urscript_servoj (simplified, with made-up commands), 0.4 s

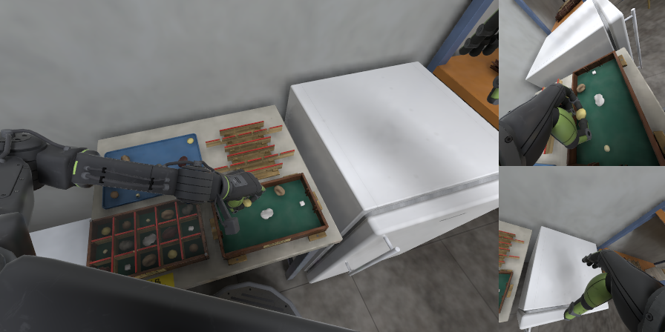R joints 94 58 -59 112 -105 98 -132, 471 -260 443, 0 0 -100, 100 0 0, 96, tips 15 -12 123, 21 106 124, 4 106 125, -13 107 122, -28 104 102. L joints 57 48 -97 124 24 -50 51, 358 75 69, 2 -2 -100, -72 70 -3, 10, tips 17 -28 106, 18 -63 108, 6 -44 72, -10 -40 65, -21 -39 58. Torso joints 462. Base. Head 12 56. Camera 92 14 658, 54 11 -83, 20 -98 0
right: servoj([1.6485, 1.0104, -1.0317, 1.9551, -1.8257, 1.7174, -2.2952])
right: rq_move(0)
right: set_thumb([0.015, -0.012, 0.123])
right: set_index([0.021, 0.106, 0.124])
right: set_middle([0.004, 0.106, 0.125])
right: set_ring([-0.013, 0.107, 0.122])
right: set_little([-0.028, 0.104, 0.102])
left: servoj([0.9981, 0.8340, -1.6888, 2.1642, 0.4143, -0.8673, 0.8955])
left: rq_move(229)
left: set_thumb([0.017, -0.028, 0.106])
left: set_index([0.018, -0.063, 0.108])
left: set_middle([0.006, -0.044, 0.072])
left: set_ring([-0.010, -0.040, 0.065])
left: set_little([-0.021, -0.039, 0.058])
set_torso([0.462])
set_base([0.000, 0.000, 0.0000])
set_head([0.2037, 0.9796])

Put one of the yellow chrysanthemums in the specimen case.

right: servoj([1.6449, 1.0132, -1.0322, 1.9595, -1.8268, 1.7141, -2.2933])
left: servoj([0.9627, 0.5059, -1.6904, 2.0376, 0.3485, -1.0254, 0.9828])
left: rq_move(231)
left: set_thumb([0.017, -0.029, 0.106])
left: set_index([0.018, -0.062, 0.108])
left: set_middle([0.006, -0.044, 0.073])
left: set_ring([-0.010, -0.040, 0.064])
left: set_little([-0.021, -0.039, 0.059])
set_torso([0.463])
set_base([0.000, 0.000, -0.0005])
